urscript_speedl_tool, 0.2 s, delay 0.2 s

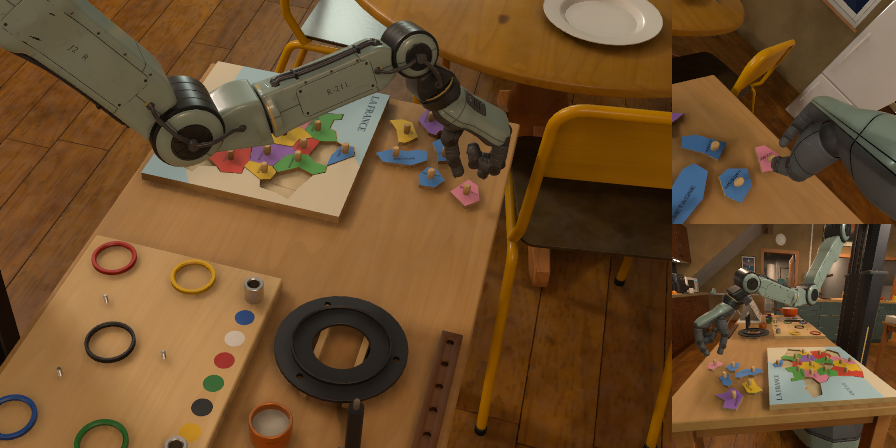R 260 958 1161, 0 100 0, 100 0 -6, 9, tips 20 36 149, 21 76 150, 8 53 90, -14 48 79. Base. Camera 1019, 3 68 73, 100 -4 0

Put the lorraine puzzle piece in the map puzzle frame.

speedl(in_tool([0.000, 0.001, 0.013, 0.00, 0.01, 0.02]), a=5)
rq_move(235)
set_thumb([0.000, 0.000, 0.000])
set_index([0.000, 0.000, 0.000])
set_middle([0.000, 0.000, 0.000])
set_ring([0.000, 0.000, 0.000])
set_base([0.000, 0.000, 0.00])
